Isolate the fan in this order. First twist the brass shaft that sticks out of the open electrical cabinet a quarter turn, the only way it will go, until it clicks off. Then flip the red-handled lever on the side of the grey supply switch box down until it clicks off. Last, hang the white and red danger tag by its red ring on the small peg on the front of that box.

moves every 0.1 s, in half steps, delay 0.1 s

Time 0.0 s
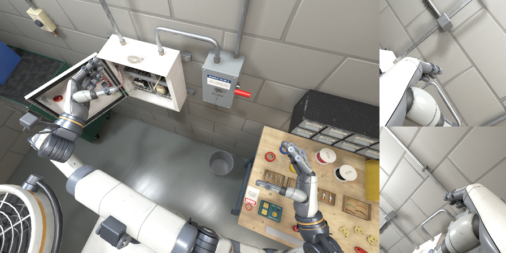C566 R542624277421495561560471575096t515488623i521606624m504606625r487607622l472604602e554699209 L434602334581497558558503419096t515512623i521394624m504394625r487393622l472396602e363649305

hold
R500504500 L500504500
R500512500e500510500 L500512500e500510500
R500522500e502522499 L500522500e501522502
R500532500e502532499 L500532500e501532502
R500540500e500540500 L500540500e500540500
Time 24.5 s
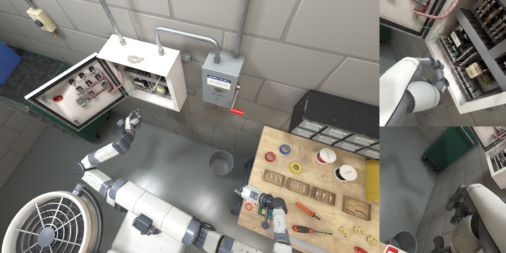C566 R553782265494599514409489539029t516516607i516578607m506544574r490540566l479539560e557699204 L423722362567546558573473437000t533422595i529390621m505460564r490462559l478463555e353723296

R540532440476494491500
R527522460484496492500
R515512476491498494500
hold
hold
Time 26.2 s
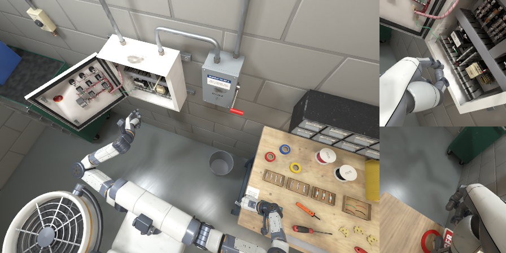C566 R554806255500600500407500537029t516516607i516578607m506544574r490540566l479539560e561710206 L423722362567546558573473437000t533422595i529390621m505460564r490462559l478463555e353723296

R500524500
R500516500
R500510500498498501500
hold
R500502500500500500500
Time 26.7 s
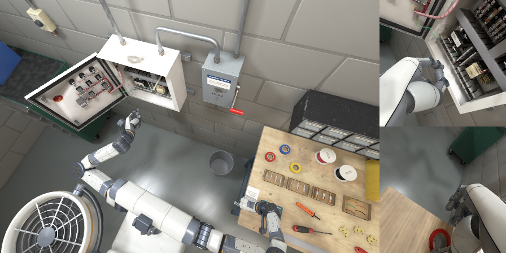C566 R554811254500600500407500536029t516516607i516578607m506544574r490540566l479539560e561717206 L423722362567546558573473437000t533422595i529390621m505460564r490462559l478463555e353723296

hold
hold
hold
R498502494t500499500
R495502486
R490502477
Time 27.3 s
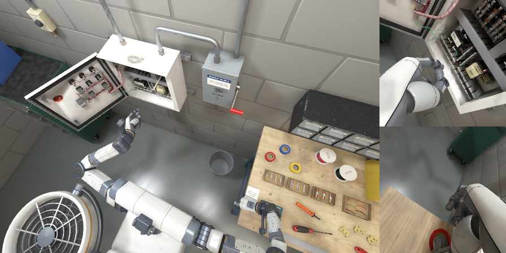C566 R553811253500600500407500536029t515516607i516578607m506544574r490540566l479539560e561715206 L423722362567546558573473437000t533422595i529390621m505460564r490462559l478463555e353723296

R488502471 L500500500
R489504468
R489504468499500498500
R491502474
R494502482 L500500500
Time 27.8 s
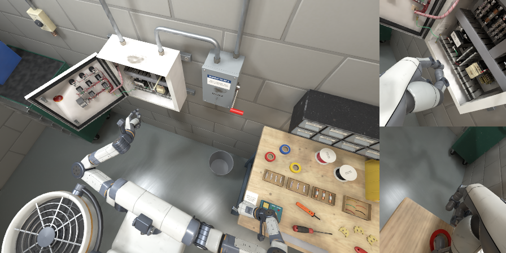C566 R551811247501600500407501537029t515516607i516578607m506544574r490540566l479539560e560710206 L423722362567546558573473437000t533422595i529390621m505460564r490462559l478463555e353723296

Rt502498501
hold
hold
hold
R503492500t502499500
R506484501
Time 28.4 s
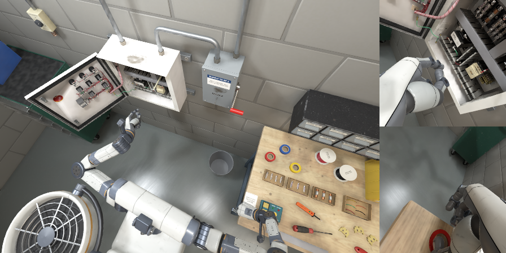C566 R550810245501600500407501537030t516515607i516578607m506544574r490540566l479539560e560708206 L423722362567546558573473437000t533422595i529390621m505460564r490462559l478463555e353723296

R514486499t500501500
R524492495
R532498493t499501500
R532504496
R522512499
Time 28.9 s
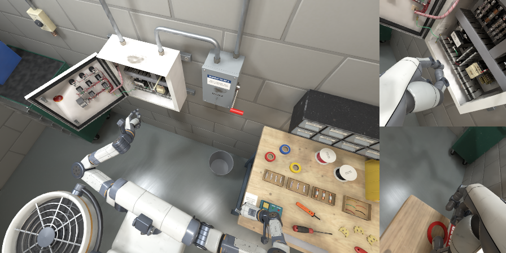C566 R556808245500600500407500537030t516516607i516578607m506544574r490540566l479539560e560708206 L423722362567546558573473437000t533422595i529390621m505460564r490462559l478463555e353723296

R506516498
R500512500
R500504500500500500500
hold
hold
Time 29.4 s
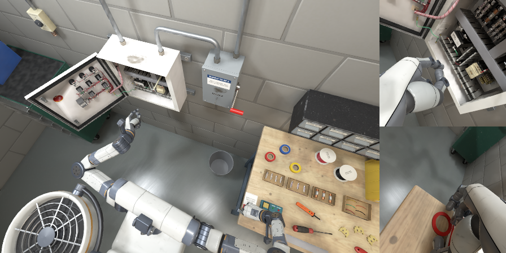C566 R557811244500600500407500537029t516516607i516578607m506544574r490540566l479539560e560710206 L423722362567546558573473437000t533422595i529390621m505460564r490462559l478463555e353723296

hold
R500502500
hold
R500504500t500499499
Rt500506499i500495500
R500504500t500505500
hold
Rt501502500i501496501
Rt501502500i501496501
Ri501496501
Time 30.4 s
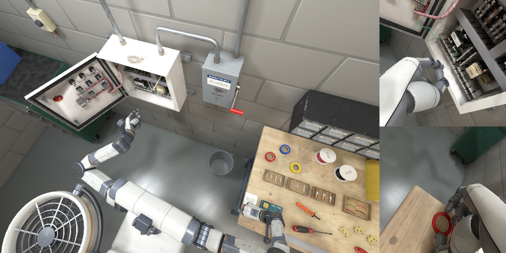C566 R557811244500600500407500537021t517522607i517572607m506544574r490540566l479539560e560711206 L423722362567546558573473437000t533422595i529390621m505460564r490462559l478463555e353723296

Rt500498500i500499500
Rt500501499i500497499m500500498r500501499l500500499
Rt500504498i500495498m500500497r500500497l501500497
Rt500505499m500500497
Rt500506499i501493499m500500497r500500497l501501497
Rm500500497r500500497
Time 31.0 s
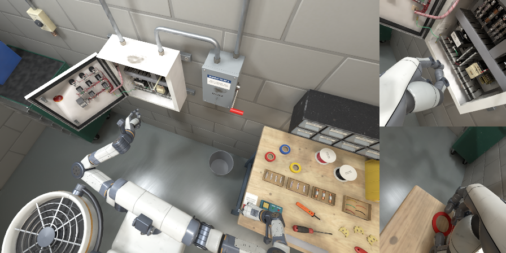C566 R557811244500600500407500537021t517521607i517571607m506544571r490540563l479539557e560711206 L423722362567546558573473437000t533422595i529390621m505460564r490462559l478463555e353723296

Rt500506498m500500497r500500497l500500498
Ri501493498m501500497r500500497l500500498
hold
R500500500m500500497r500501497l500501498
R498498501498502501500
R495496504495506504500m500500497l500501498
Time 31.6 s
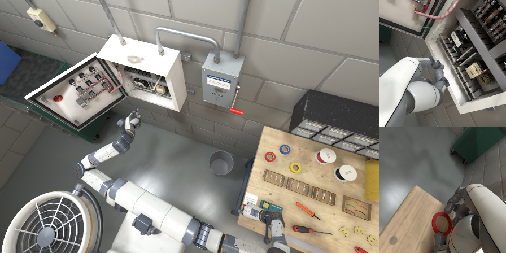C566 R557811244500600500407500537021t517521607i517571608m506544566r490541558l479540553e560711206 L423722362567546558573473437000t533422595i529390621m505460564r490462559l478463555e353723296

R490490507489514506500m500501498r499501499
R486482511483518508500
R482474516480524510500
R480472520480528513500r500501499l500501499
R481472522482528513500
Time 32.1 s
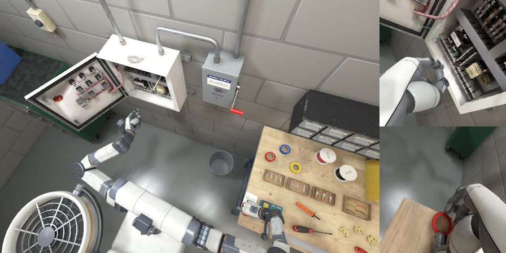C566 R554806247492599487414500551022t517521607i517571608m506545563r490542557l478541551e561709207 L423722362567546558573473437000t533422595i529390621m505460564r490462559l478463555e353723296

R482474523484530515500
R482478523485532514500
R484480525485532514500
R486480525486532515500
R488482527489532516500
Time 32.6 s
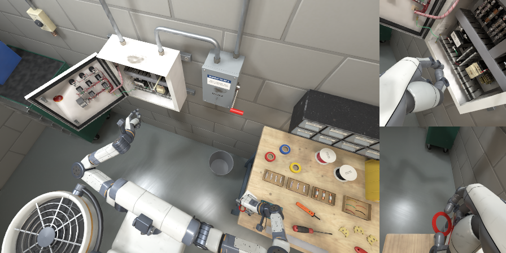C566 R548800253474594477432500574022t517521607i517571608m506545563r490542556l478542551e561708208 L423722362567546558573473437000t533422595i529390621m505460564r490462559l478463555e353723296

R490484527489532516500
R493484528489532516500
R496484528492534516500
R499484528493534518500
R500484527493532518500
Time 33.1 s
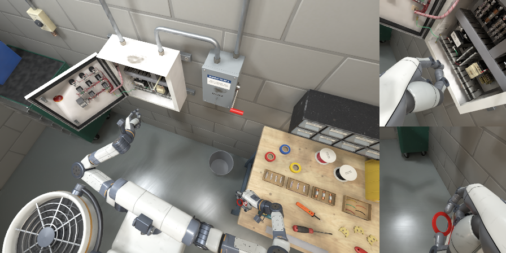C566 R545795260454586479458499591022t517521607i517571608m506545563r490542556l478542551e561709208 L423722362567546558573473437000t533422595i529390621m505460564r490462559l478463555e353723296

R502484526495532516500
R506484525495534516500
R509482526498534517500
R511480524499532518500
R511480522499532518500
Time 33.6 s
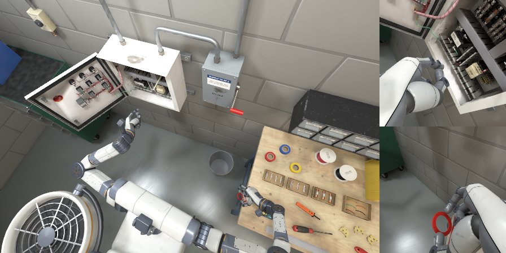C566 R546790268436576493488499599022t517521607i517571608m506545563r490542556l478542551e560708207 L423722362567546558573473437000t533422595i529390621m505460564r490462559l478463555e353723296

R513480520499534518500
R513482520500534517500
R516480518503532518500
R518480514503532518500
R518480511503534518500
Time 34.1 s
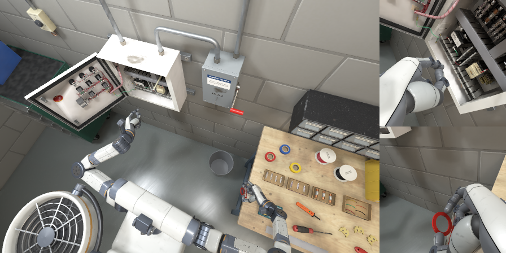C566 R549784274425565513516499599022t517521607i517571608m506545563r490542556l478542551e560706206 L423722362567546558573473437000t533422595i529390621m505460564r490462559l478463555e353723296

R518480511506534518500
R519480508508532517500
R520480507506532515500
R521482504508532517500
R520482500509532516500
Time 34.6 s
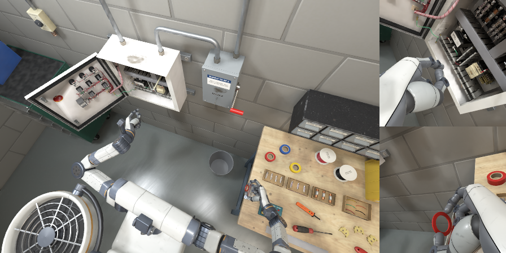C566 R555777278425550542549499587022t517521607i517571608m506545563r490542556l478542551e558703203 L423722362567546558573473437000t533422595i529390621m505460564r490462559l478463555e353723296

R519482498511534514500
R517482500512534513500
R513480508512532513500
R508476517513530510500
R496470535512528503500
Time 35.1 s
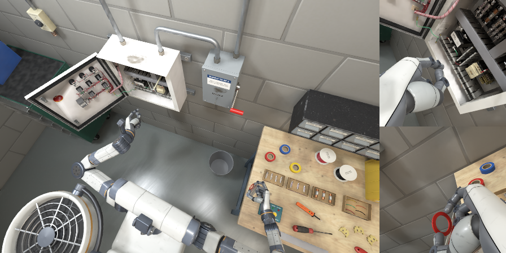C566 R560771280436535569573499568022t517521607i517571608m506545563r490542556l478542551e556702200 L423722362567546558573473437000t533422595i529390621m505460564r490462559l478463555e353723296

R484464555512528499500
R473458570512526496500
R467454580512524493500
R464452585512524493500
R462450586513526490500
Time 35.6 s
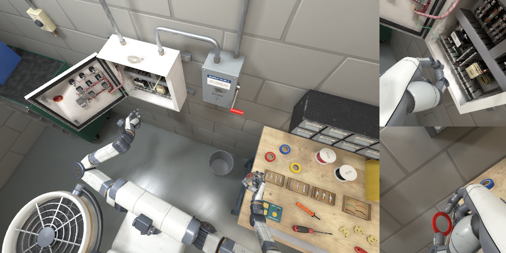C566 R555760298456527586587489548022t517521607i517571608m506545563r490542556l478542551e557707199 L423722362567546558573473437000t533422595i529390621m505460564r490462559l478463555e353723296

R461448584513528490500
R460446580513530490500
R458448574511528492500
R454448575510528493500
R450448573510528497500
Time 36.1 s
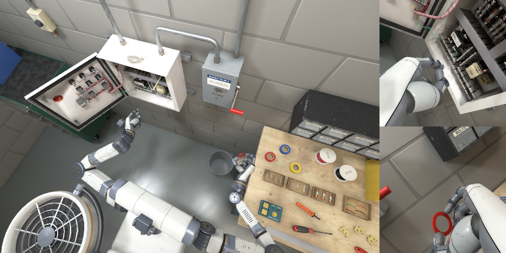C566 R546746318479518596595479525022t517521607i517571608m506545563r490542556l478542551e561728210 L423722362567546558573473437000t533422595i529390621m505460564r490462559l478463555e353723296

R445450574510528503500
R441456574509528508500
R434458575508528511500
R429458576510528513500e410536660
R430458573510528513500e394520642
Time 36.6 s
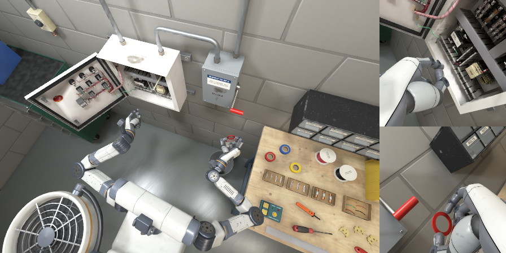C566 R532732338505509599598481497022t517521607i517571608m506545563r490542556l478542551e550755247 L423722362567546558573473437000t533422595i529390621m505460564r490462559l478463555e353723296

R426458571510528513500e367520622
R425462566508528514500e360506603
R427468560508524514500e380476587
R437472552508522511500e414448572
R455480536506516508500e446450548
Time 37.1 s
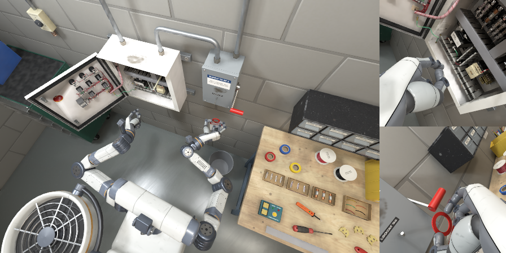C566 R514721357530502596595495471022t517521607i517571608m506545563r490542556l478542551e518756279 L423722362567546558573473437000t533422595i529390621m505460564r490462559l478463555e353723296

R471486522504510505500e466464528
R487494510
hold
hold
R506498508
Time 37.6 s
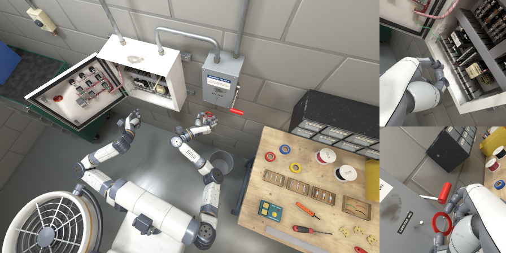C566 R507717362538500593593500462022t517521607i517571608m506545563r490542556l478542551e509748287 L423722362567546558573473437000t533422595i529390621m505460564r490462559l478463555e353723296

R512496519e509484506
R517492530e513470510
R523492538501498502500e513468510
R522494539t499506499i501492497r500501500e508466511
R516496535e506466511
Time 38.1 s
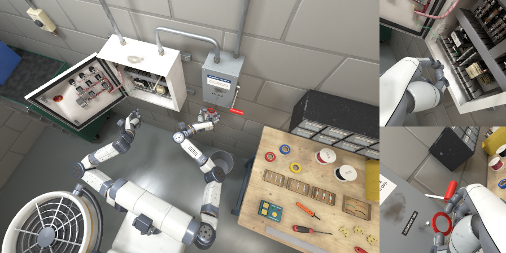C566 R511716369537500593593500463022t517521607i517571608m506545563r490542556l478542551e512741289 L423722362567546558573473437000t533422595i529390621m505460564r490462559l478463555e353723296

R514498532e501468512
R513500530e498468511
R510500530e494472509
R509500528e493474508
R507506520e496482505
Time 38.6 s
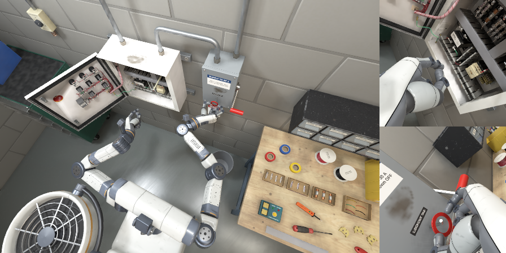C566 R515715377537500593593500463022t516521608i517571607m506545563r490543556l478542551e511734291 L423722362567546558573473437000t533422595i529390621m505460564r490462559l478463555e353723296

R506512511e500490503
R502514506500500500500
R501510502
R500506500
hold
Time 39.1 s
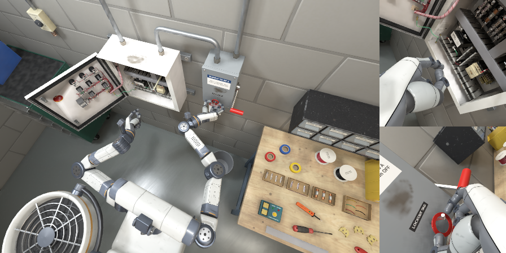C566 R516717380537500593593500463022t516521608i517571607m506545563r490543556l478542551e511732292 L423722362567546558573473437000t533422595i529390621m505460564r490462559l478463555e353723296

hold
Rt500503499i501497499
Rt499500500i500500501
Rt499498500i499502500
Rt498496500i499505500
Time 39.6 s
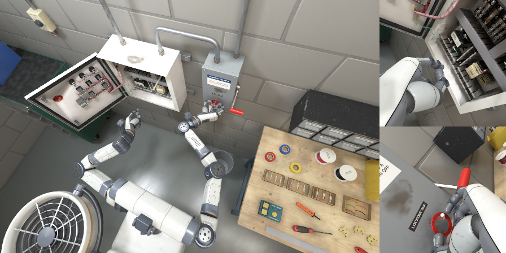C566 R516718380537500593593500463022t516520608i517571608m506545563r490543556l478542551e511732292 L423722362567546558573473437000t533422595i529390621m505460564r490462559l478463555e353723296

Rt499491504i498511505m500499503r500499502l500499501
Rt499491506i498510507m500500506r500500504l501497503
Rt500494505m500499507r500499503l500499504
Ri500502502m500500506r500498506l500500505
Rt500500501m500500505l501499504
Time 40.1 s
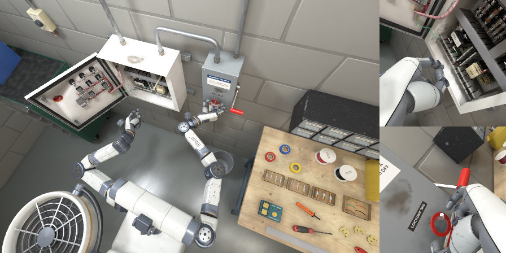C566 R516718380537500593593500463038t514510613i515583614m506544569r490542559l478540553e511732292 L423722362567546558573473437000t533422595i529390621m505460564r490462559l478463555e353723296

Rm500500503r500501503l501499504
Rr500500502l501499503
Rm500500501r500500502
hold
R498500497t501500500
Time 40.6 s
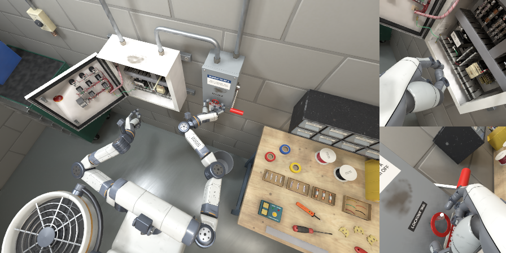C566 R516718380537500593593500463038t514510614i515583615m506544574r490541565l479539559e511732292 L423722362567546558573473437000t533422595i529390621m505460564r490462559l478463555e353723296

R495500486
R490500473
R489498456500496500500
R490498437500488500500e548544474
R498498421500482500500e560560460
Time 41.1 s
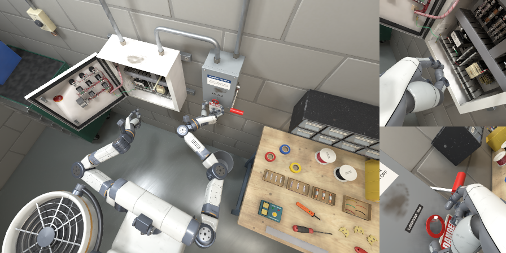C566 R514718373534500594594500466038t515510614i515583615m506544574r490541566l479539560e518737288 L423722362567546558573473437000t533422595i529390621m505460564r490462559l478463555e353723296

R504498412502476499500e562570446
R504498412502474499500e556568441
R504498422502476499500e541560444
R504496445502484499500e524542459
R501498472502492499500
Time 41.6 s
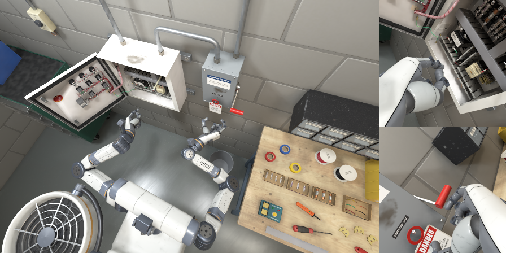C566 R513718351513500599599500487038t515510614i515583615m506544574r490541566l479539560e530753275 L423722362567546558573473437000t533422595i529390621m505460564r490462559l478463555e353723296

R500500493
hold
hold
hold
hold
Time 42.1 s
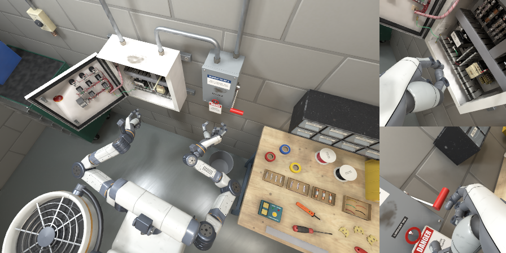C566 R513718349512500599599500488038t515510614i515583615m506544574r490541566l479539560e530754274 L423722362567546558573473437000t533422595i529390621m505460564r490462559l478463555e353724296

hold
hold
hold
hold
hold
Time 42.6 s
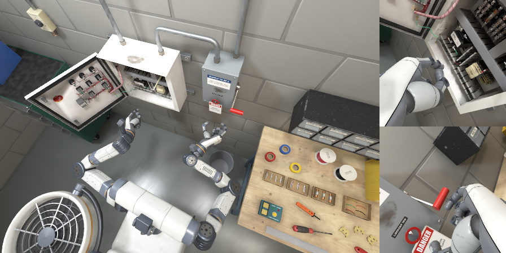C566 R513718349512500599599500488038t515510614i515583615m506544574r490541566l479539560e530754274 L423722362567546558573473437000t533422595i529390621m505460564r490462559l478463555e353724296

done
